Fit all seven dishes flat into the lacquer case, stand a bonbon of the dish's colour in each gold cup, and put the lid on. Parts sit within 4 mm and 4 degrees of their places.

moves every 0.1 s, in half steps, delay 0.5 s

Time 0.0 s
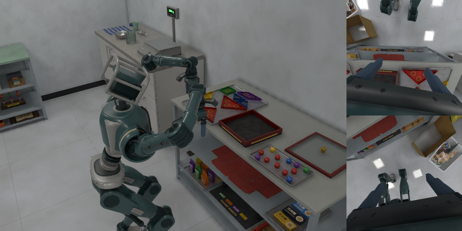C531 R518717574499600500532501405110e497675503 L515718661499600500467500594110e453675701

hold
R501504492500502500500
R501512479500504500500
R502526454500508500500
R502540431500512500500
R503548415500516500500
R504552406500518500500e463570427
R502554404498518499500
R502554404498518499500
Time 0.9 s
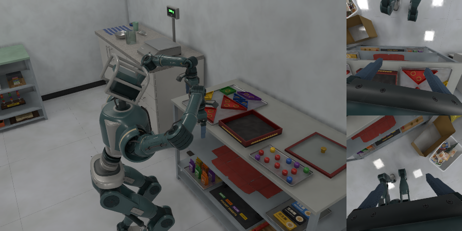C531 R518719571499600500531501405110e496676502 L515718661500600500467500594110e453675701

R504554406498518499500
R504554406497516501500
R500548416497514501500
R502540429500514500500
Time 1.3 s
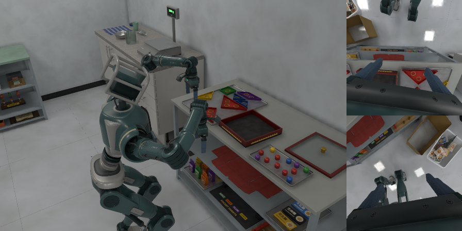C531 R519729554500600501519501402110e491689488 L515718661499600500467500594110e453675701

R502528448498510499500
R501518466498506499500
R499510483
R500504494500502500500
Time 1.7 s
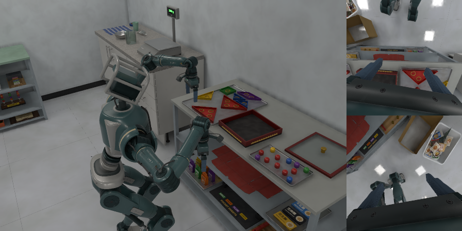C531 R519741532500600500506500400110e479712474 L515718661499600500467500594110e453675702

hold
hold
hold
R500494500 L500494500
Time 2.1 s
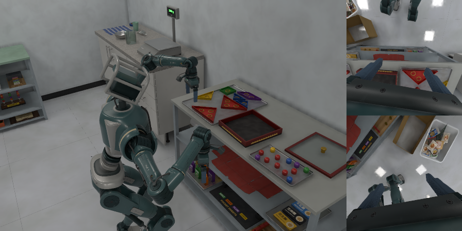C531 R520746525500600500501500400110e474720472 L515718661499600500467500594110e453675701

R500482500e500480500 L500482500e500482500
R500464500e500462500 L500464500e500464500
R500452500e502452501 L500452500e500454500
R500444500e504450501 L500446500e501452498
R500446500e504450501 L500446500e501452498
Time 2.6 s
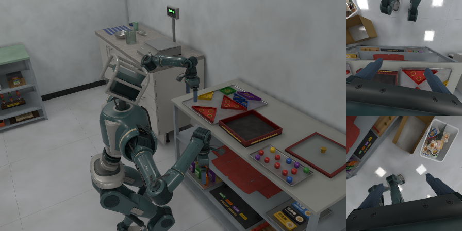C531 R520746524500600500501500400110e474720472 L515718661499600500467500594110e453675701

R500454500e502454501 L500454500e500454500
R500462500e500458500 L500460500e500456500
R500470500e496462499 L500470500e499460502
R500484500e496476499 L500484500e501476503
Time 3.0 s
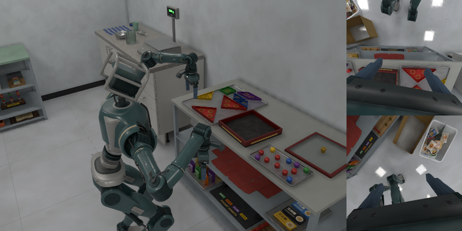C531 R520737524500600500501500400110e475711472 L515710661499600500467500594110e453666701

L500496500
hold
hold
hold
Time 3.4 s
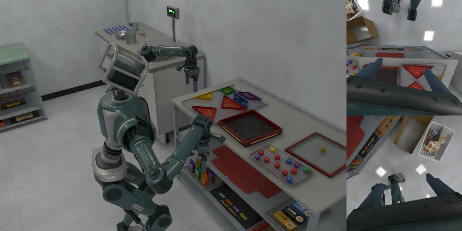C531 R520729524500600500501500400110e475704472 L515701661499600500467500594110e453659701

hold
B506503498
B518509495
B532516491
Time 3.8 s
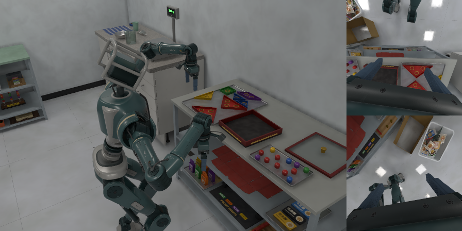C531 R520727524500600500501500400110e474701472 L515699661499600500467500594110e453656701

B543522488
B551526485
B555528484
B554527485
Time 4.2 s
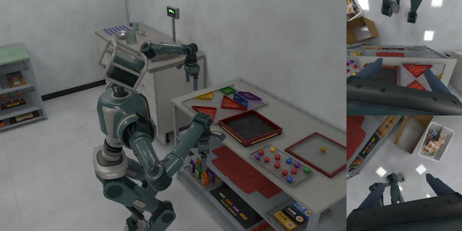C531 R521727526500600500500500400110e476701474 L517698662500600501468499595110e456656703

B549525486
B541520488
B529514492
B515508496
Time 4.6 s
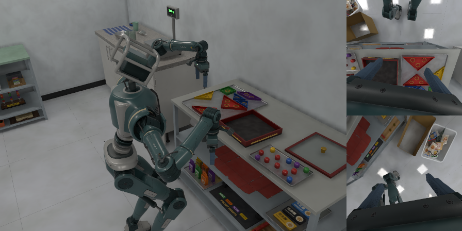C531 R534727538500600500496500400110e487701488 L536699674500600500471500596110e476656718

hold
B500500500
hold
B502501499
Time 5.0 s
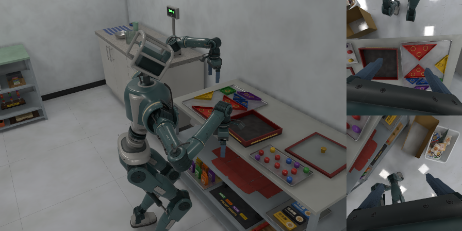C531 R546727548500600500493500400110e495701498 L552699684499600500474500597110e491656728

B504502498
B505503498
B506503499
B506503499
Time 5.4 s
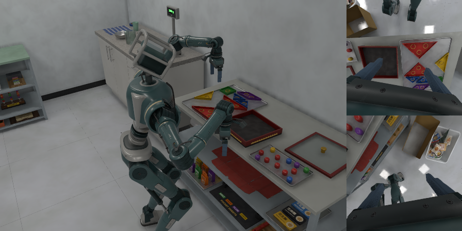C531 R547727549500600500492500400110e498701500 L553699685500600500475500597110e495656731

B507503498
B507504498
B508504498
B508504498
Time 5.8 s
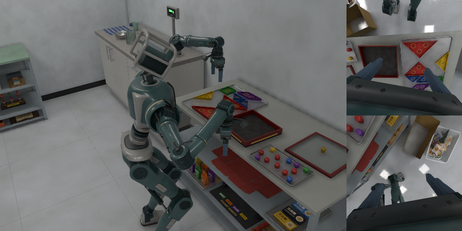C531 R548727550500600500492500400110e498701501 L555699686499600500475500597110e497656732

B509505497
B509505497
B510505497
B510505497
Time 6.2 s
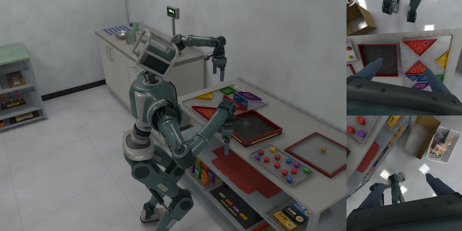C531 R550727551500600500491500400110e500701503 L558699687499600500476500597110e499656733

B510505497
B510505497
B510505497
B510505497
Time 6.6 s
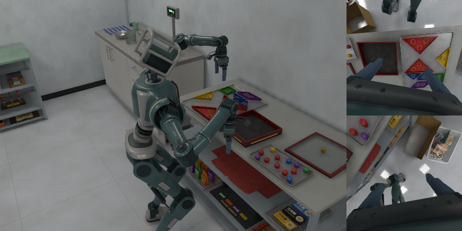C531 R552727553500600500491500400110e502701505 L561699689500600500476500597110e503656735

B509505498
B509505498
B509505497
B509505497
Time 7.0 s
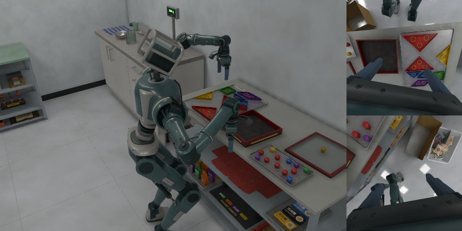C531 R556727555500600500490500401110e505701508 L566699691500600500477500597110e508656739

B509505497
B509504498
B508504498
B507503498
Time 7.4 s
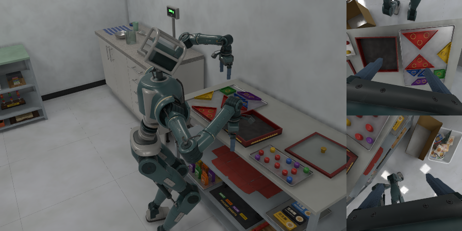C531 R558727558500600500489500401110e507701511 L569699694500600500478500598110e512656741

B506503498
B505503499
B505503499
B504502499
